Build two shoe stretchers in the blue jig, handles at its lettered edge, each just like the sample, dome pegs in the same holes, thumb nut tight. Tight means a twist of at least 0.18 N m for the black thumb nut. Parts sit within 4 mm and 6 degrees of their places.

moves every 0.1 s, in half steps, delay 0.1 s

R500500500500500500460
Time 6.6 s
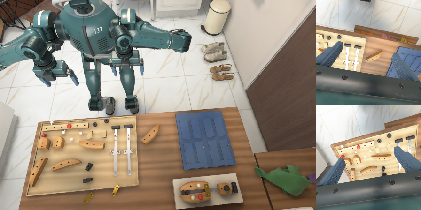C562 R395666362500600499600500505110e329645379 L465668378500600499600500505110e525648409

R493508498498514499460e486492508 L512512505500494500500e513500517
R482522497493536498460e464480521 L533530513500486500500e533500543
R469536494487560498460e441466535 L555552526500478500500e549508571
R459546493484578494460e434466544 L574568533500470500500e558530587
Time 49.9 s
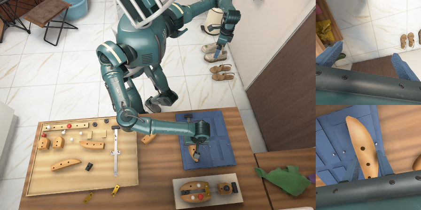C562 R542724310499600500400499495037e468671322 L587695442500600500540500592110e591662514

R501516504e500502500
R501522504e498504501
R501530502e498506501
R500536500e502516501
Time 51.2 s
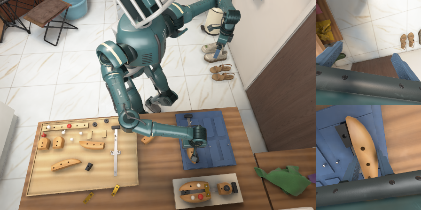C562 R542737310499600500400499495040e469676322 L587695442500600500540500592110e591662514

hold
hold
R500486500
R500458500
R485430498500504500500
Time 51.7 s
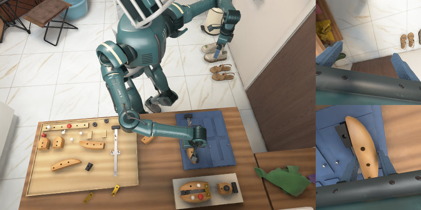C562 R542735310499600500400499495043e469674322 L587695442500600500540500592110e591662514

R457414496500510500500
R424430490500518500507
R397462488500524500500
R380490487500528500500
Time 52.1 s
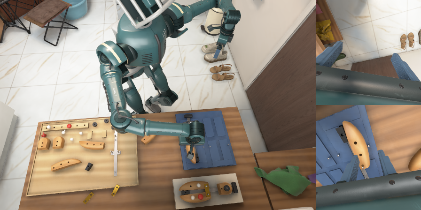C562 R531721309500600499400500504050e454669318 L587695442500600500540500592110e591662514

R373500486500528500500
R371502487501528502500
R371502487502530501500
R373500486502530501500
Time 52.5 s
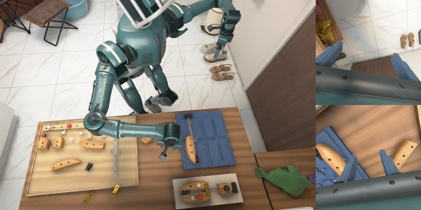C562 R505720306500600499403500524050e428669318 L587695442500600500540500592110e591662514

R373500484501528502500
R373500486500528500500
R373500486500528500500
R373500486501530502500
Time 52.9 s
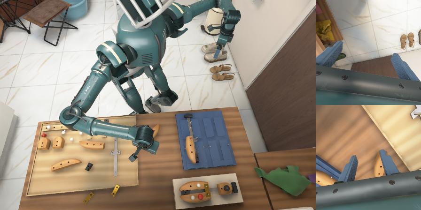C562 R479720302500600499410501544050e404669327 L587695442500600500540500592110e591662514

R375500486501530502500
R375500486501528502500
R375500486500528500500
R375500486500528500500e432498567
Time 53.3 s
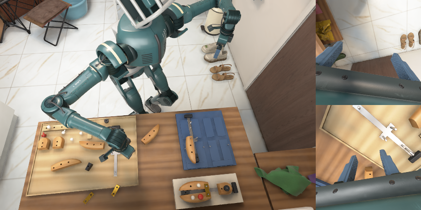C562 R453720299500600500421500561050e387667340 L587695442500600500540500592110e591662514

R373500486500528500500e442500566
R373498486501528502500e450504564
R373498486501528502500
R375500486501530502500
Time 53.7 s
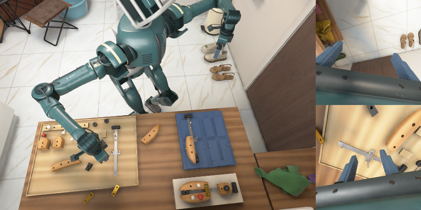C562 R427720296500600500435500576050e376667354 L587694442500600500540500592110e591662514

R375500486500530500500
R375500486500528500500e478502540
R373500484498528501500e485504534
R380510487499528502500e488502524
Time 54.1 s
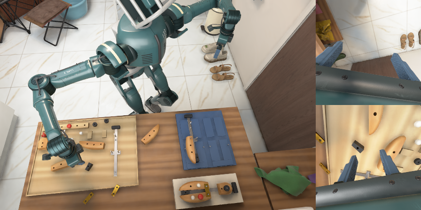C562 R401720293501600500453500588050e371667363 L587694442500600500540500592110e591662514

R387530489501526502500e494502514
R414548491501520502500
R455560494
R487548498
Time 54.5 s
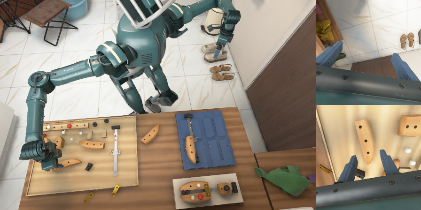C562 R380727291500600501468499595050e370668365 L587695442500600500540500592110e591662514

R498524499498500501500
R500506500
hold
hold
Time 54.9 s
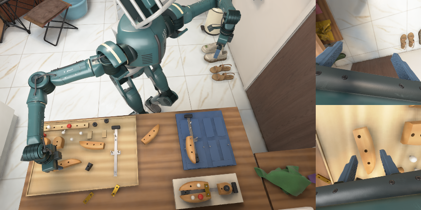C562 R379732291500600500468500595050e370668365 L587694442500600500540500592110e591662514

R504518499
R506536498
R503544497
R502538499
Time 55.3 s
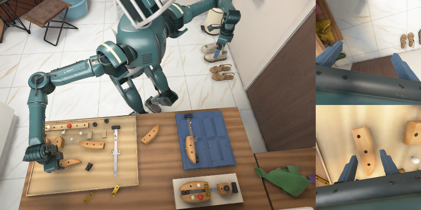C562 R380737290500600500468500595050e371668364 L587695442500600500540500592110e591662514

R500524500
R500510500
hold
hold
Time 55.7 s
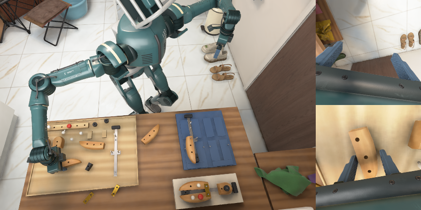C562 R380741290500600500468500595050e371668363 L587695442500600500540500592110e591662514

R500500500500500500460
R500500500500500500460
R500500500500500500460
R500500500500500500460
hold
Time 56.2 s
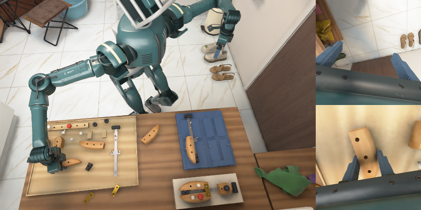C562 R380741290500600500468500595037e371668363 L587695442500600500540500592110e591662514

hold
R500484500e499506504
R500454500e495500510
R500432500e495496510
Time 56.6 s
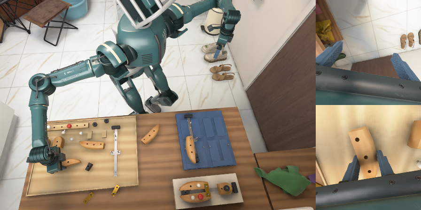C562 R380737290500600500468500595037e371669364 L587694442500600500540500592110e591662514

R501428502e496496507
R500446500
R500472500
R500494500
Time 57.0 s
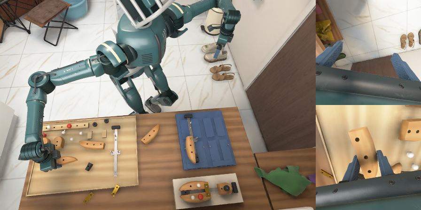C562 R380726291500600500468500595037e370668365 L587695442500600500540500592110e591662514

hold
hold
hold
R510470499500492500500
R527444501500482500500
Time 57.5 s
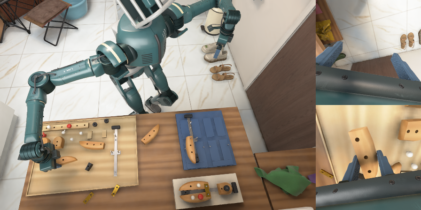C562 R380726291500600500468500595037e370667365 L587695442500600500540500592110e591662514

R566446506502454499500
R601468513502426499500e506504484
R622488513502410499500
R625496514500408500500
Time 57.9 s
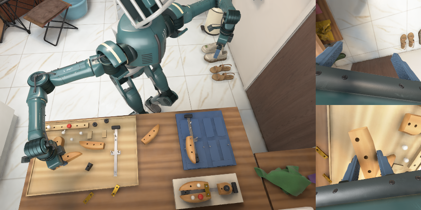C562 R395717292499600500434500575037e371667362 L587695442500600500540500592110e591662514

R627500514501408498500
R627500514501408498500
R627500514501408498500
R627500516499408498500
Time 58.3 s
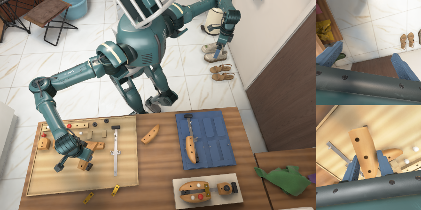C562 R422716295500600500402500518037e377667353 L587694442500600500540500592110e591662514

R627500516501408498500
R627500514502406499500
R627500514501406498500
R625502514499408498500
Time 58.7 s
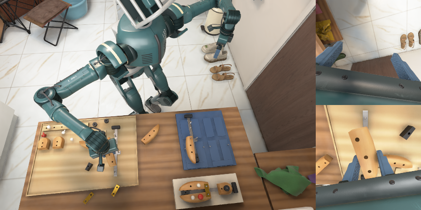C562 R448716298499600501412500452037e388667339 L587694442500600500540500592110e591662514

R625500514499408498500e579502436 Le498500501
R627500514499408498500
R626498512499408498500
R625502514501408498500
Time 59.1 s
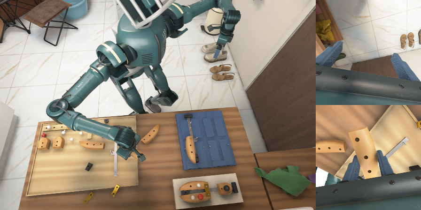C562 R474716301500600500461500408037e407668326 L587695442500600500540500592110e591662514

R627500514501406498500
R627500514499406498500e612498464
R627500514499408498500e615494473
R625500514499408498500
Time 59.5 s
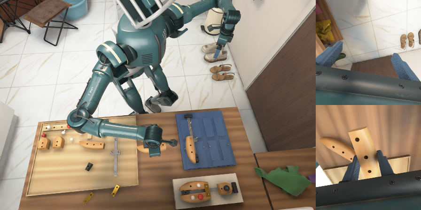C562 R501717305500600501528501404037e430668318 L587694442500600500540500592110e591662514

R625500514499408498500
R626500512499406498500
R626500512499406498500
R627500514499406496500
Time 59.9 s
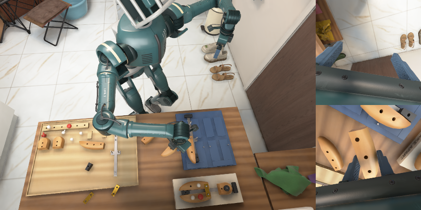C562 R527717308499600501581501442037e457668319 L587695442500600500540500592110e591662514

R625502514499408496500
R618508512499414498500
R585526507499436498500
R547540503499464498500
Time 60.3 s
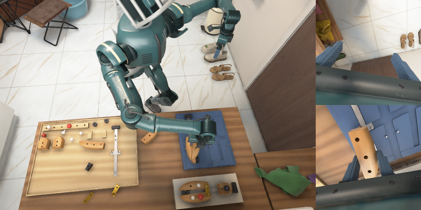C562 R552718311499600501600501502037e481668328 L588695442500600500540500592110e591662514

R516534498499486498500
hold
hold
hold
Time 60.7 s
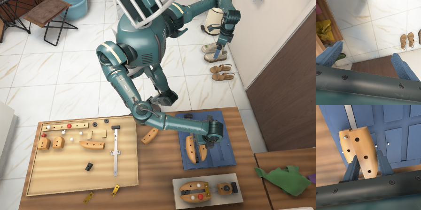C562 R556723311500600501599500512037e483670329 L587695442500600500540500592110e591662514

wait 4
R500504500
R500510500498500499500
R498516499
R498516499
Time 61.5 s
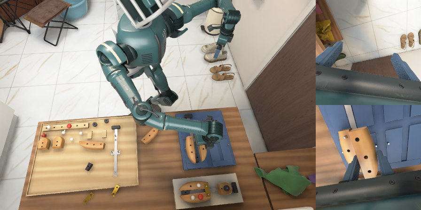C562 R556725311501600500599499512037e482671328 L587695442500600500540500592110e591662514

R498522501
R500530500
R500538500
R500536500
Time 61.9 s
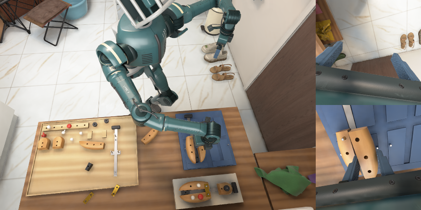C562 R555730311501600500599499512037e482674329 L587695442500600500540500592110e591662514

R500534500
R500530500
R500520500
hold
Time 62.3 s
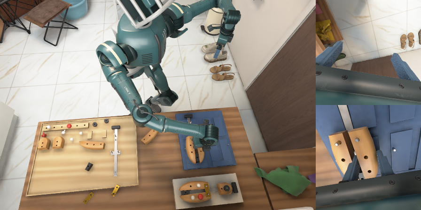C562 R555737311501600500599499512037e482677329 L587695442500600500540500592110e591662514

hold
hold
R500504500500500500514
R500504500500500500506
hold
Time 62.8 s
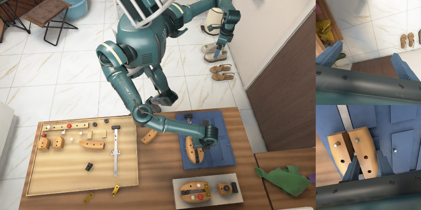C562 R555737311501600500599499512045e482677329 L587695442500600500540500592110e591662514

hold
R500486500
R500456500
R486426494500502500500
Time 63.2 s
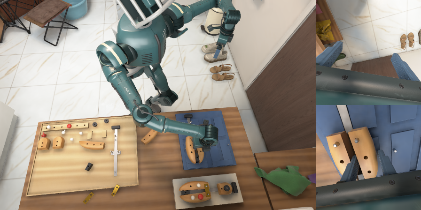C562 R555735311501600500599499512043e482675329 L587695442500600500540500592110e591662514

R457412481500506500500
R424430466500512500487
R398464456501516502500
R382492452502518501500
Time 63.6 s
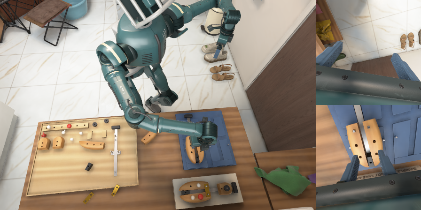C562 R545720306501600499600499506035e468669322 L587695442500600500540500592110e591662514

R379500449502520501500
R379500449500520500500
R380500451500520500500
R379500449501520502500
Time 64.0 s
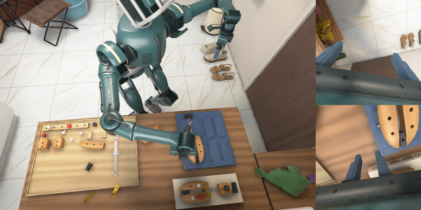C562 R520720295501600499600499492030e444669317 L587695442500600500540500592110e591662514

R379500449501520502500
R379500449501518502500
R379500449500518500500
R379500449500520500500
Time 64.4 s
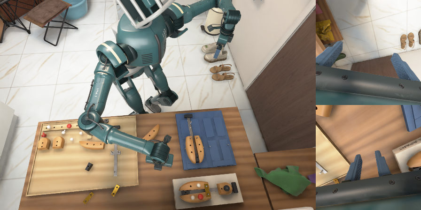C562 R494720285500600500598500478030e425670319 L587695442500600500540500592110e591662514

R380500451501520502500
R380500451501520502500
R379500449500520500500
R379500447500520500500
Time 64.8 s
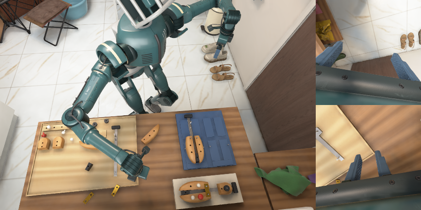C562 R469720274500600500593500464030e411669324 L587695442500600500540500592110e591662514

R379500449501518502500
R379500449501518502500
R379500449498520501500
R379502449498520501500
